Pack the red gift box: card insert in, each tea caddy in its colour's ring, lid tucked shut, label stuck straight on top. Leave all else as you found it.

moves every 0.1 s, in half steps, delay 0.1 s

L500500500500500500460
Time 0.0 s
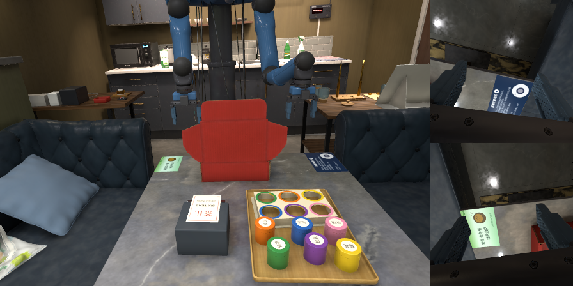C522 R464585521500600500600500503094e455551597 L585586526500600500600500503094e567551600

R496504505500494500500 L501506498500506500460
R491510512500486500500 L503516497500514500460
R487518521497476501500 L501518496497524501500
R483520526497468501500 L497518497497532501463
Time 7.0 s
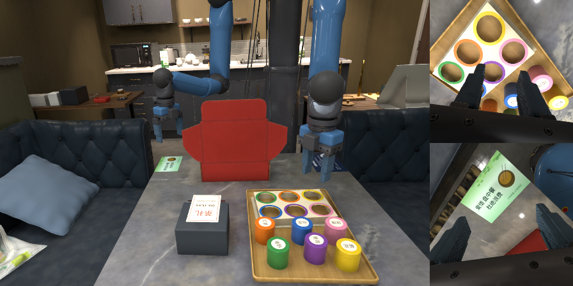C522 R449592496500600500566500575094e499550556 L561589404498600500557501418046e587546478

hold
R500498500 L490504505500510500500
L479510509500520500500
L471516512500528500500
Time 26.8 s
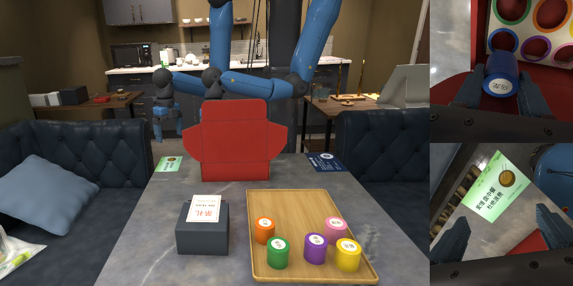C522 R448592496500600500566500575094e499550555 L494590464500597476600500498047e570546499

L503498499
hold
hold
hold
L499522502
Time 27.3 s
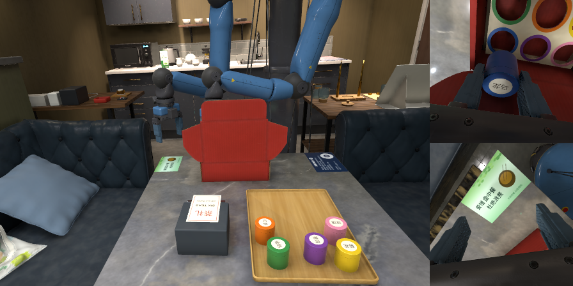C522 R448592496500600500566500575094e499550555 L494590464500597476600500498047e570547499

L499544504
L499552504
L499552502
L501544503
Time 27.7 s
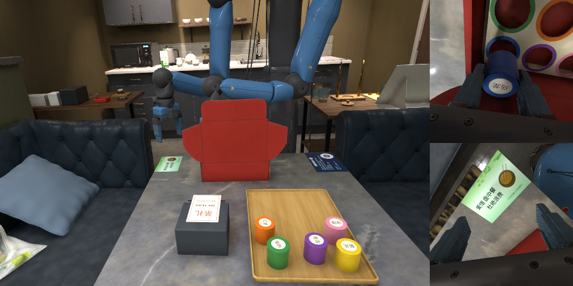C522 R448592496500600500566500575094e499550555 L494598464500597476600499498047e571547499

L502530501
L500522500
L500522500
L500524500
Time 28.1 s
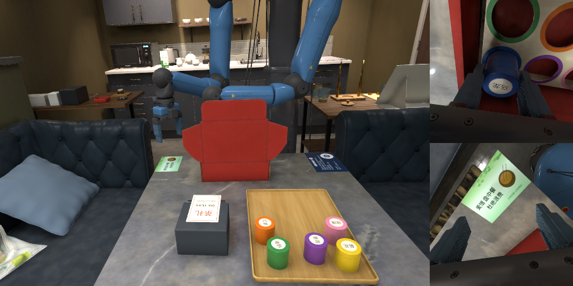C522 R448592496500600500566500575094e499550555 L494606464500597476600500498047e571547499

L500526500
L500516500
L500504500
hold
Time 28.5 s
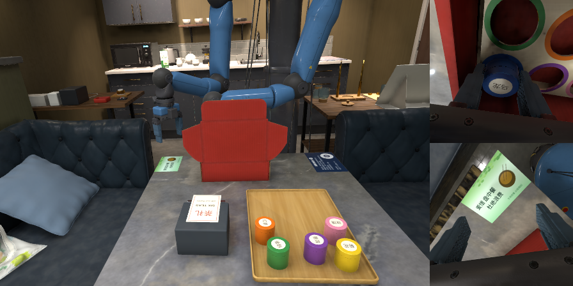C522 R448592496500600500566500575094e499550555 L494611464500597476600500498047e571547499

hold
L500500500500502500510
L500500500500502500505
hold
hold
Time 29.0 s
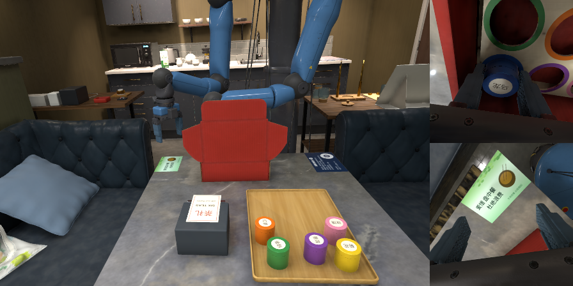C522 R448592496500600500566500575094e499550555 L494611464500597476600500497047e571547499

hold
hold
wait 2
L500470500
L502440501
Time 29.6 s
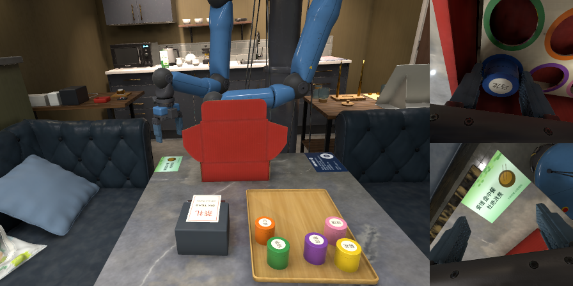C522 R448592496500600500566500575094e499550555 L494610464500597476600500497052e571547499

L512422503
L529418503503498499500
L563444503504496500500
L595478503504496500500
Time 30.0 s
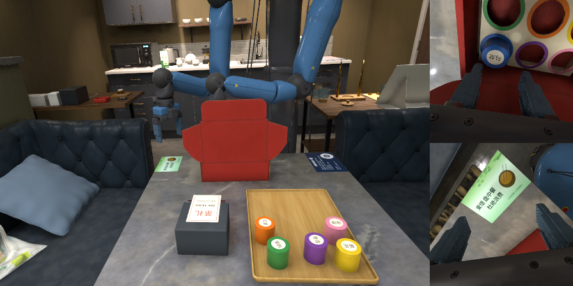C522 R448592496500600500566500575094e499550555 L498593465499597477600500498052e574548499

L608498504504496500500
L610506505502494501500
L610510505499492502500
L608510504499492502500
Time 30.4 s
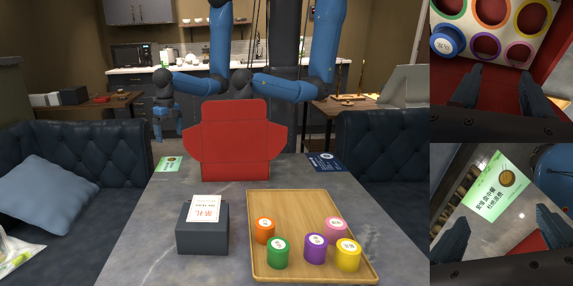C522 R448592496500600500566500575094e499550555 L519593465500598480600501502052e593551505

L607508501499492502500
L608506499497492501500
L608506498496492500500
L609504491493490502500
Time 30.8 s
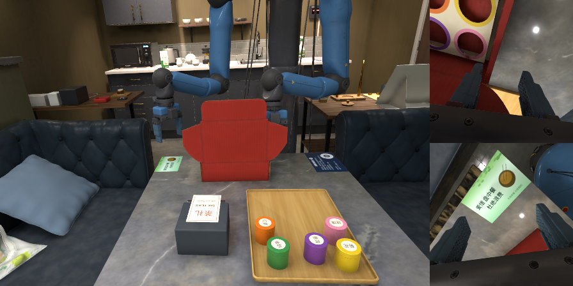C522 R448592496500600500566500575094e499550555 L547595465499598478600503508052e614548515

L605500479491486501500
L598498463491484501500
L578498438494484500500
L555498414497484497500
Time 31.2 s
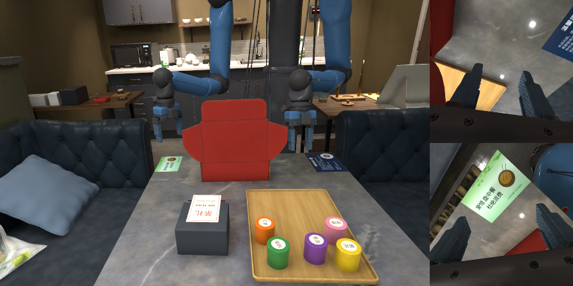C522 R448592496500600500566500575094e499550555 L567595460499596474598505517052e623542533

L532502397500486494500
L512504389502490494500
L496506389506494496500
L489508392506494496500
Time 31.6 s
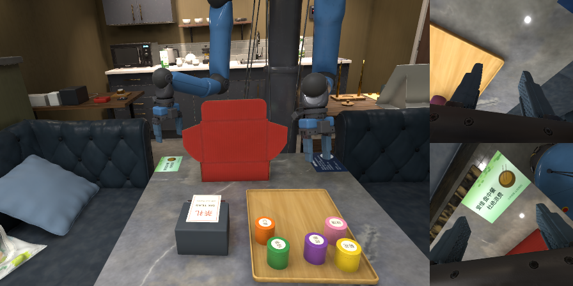C522 R448592496500600500566500575094e499550556 L575595436505597474596502527052e606548527

L482506394505496498500
L476504396504498500500
L469498398504496500500
L465494398505494498500
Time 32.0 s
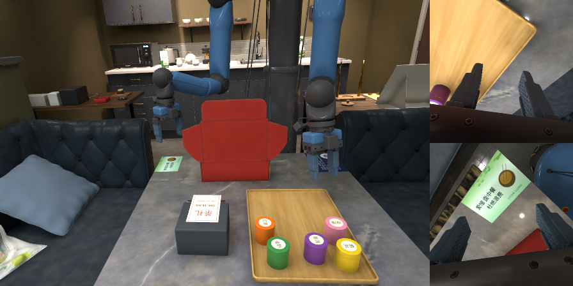C522 R448592496500600500566500575094e499550555 L570597413507598479595500530052e595551502

L460488400503492499500
L456482403499490497500
L456478405497488497500
L453478406496486499500
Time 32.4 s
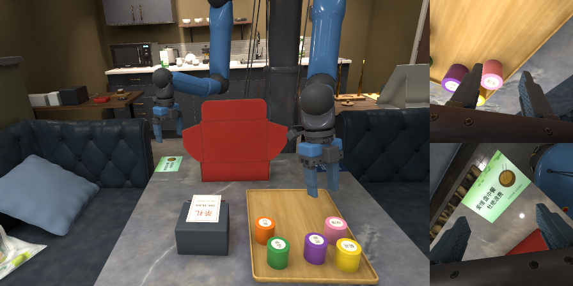C522 R448592496500600500566500575094e499550555 L562595393510598482593497536052e586546478

L452484408496482500500
L454494415496482500500
L465512437495484502500
L479524461495488502500
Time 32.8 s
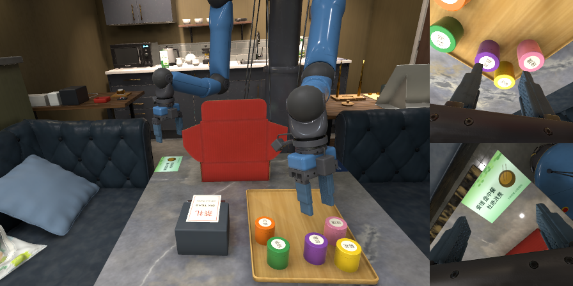C522 R448592496500600500566500575094e499550556 L552592373513597481588497547052e576534458

L491518486
L497506497497498501500
hold
hold
